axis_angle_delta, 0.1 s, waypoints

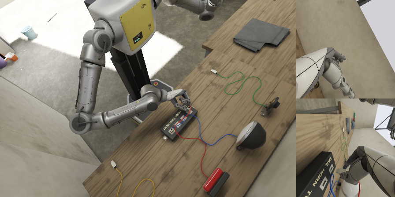R 524 -157 952, 78 -3 -63, 10 99 7, 6, tips 16 33 134, 18 62 135, 7 49 67, -11 47 60. L 578 233 1347, 63 -76 16, -78 -62 12, 104, tips 9 10 133, 25 -112 135, 6 -113 135, -11 -113 131. Camera 697 -497 1728, -43 29 -86, 77 62 -17

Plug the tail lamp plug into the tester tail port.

right position: 0.3 0.5 -1.0; rotation: -0.27 -0.93 -0.23 1.0; gripper: 0.0; thumb: 0.5 3.9 -1.9; index: 0.7 -3.7 -2.1; middle: 0.0 0.0 0.0; ring: 0.0 0.0 0.0
left position: 0.0 0.0 0.0; rotation: -0.42 -0.84 0.35 0.1
